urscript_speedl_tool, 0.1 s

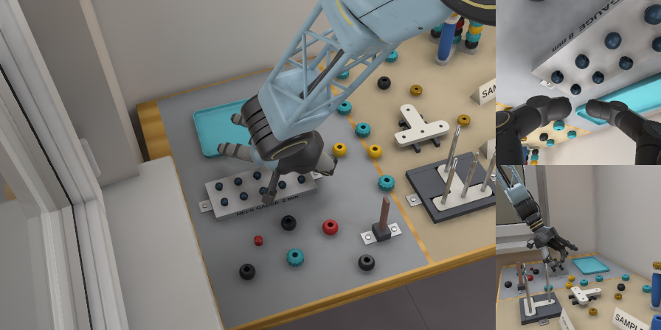R 15 887 715, 9 87 48, -91 -12 39, 16, tips 0 -20 158, 30 124 157, 0 19 160, -30 121 160. Base. Camera 1715, -6 78 62, 100 8 0

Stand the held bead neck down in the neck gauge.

speedl(in_tool([-0.074, -0.055, -0.101, 0.03, 0.31, -0.02]), a=5)
rq_move(200)
set_thumb([0.000, -0.032, 0.000])
set_index([0.000, 0.000, 0.000])
set_middle([0.000, 0.036, 0.000])
set_ring([0.000, 0.000, 0.000])
set_base([0.000, 0.000, 0.00])
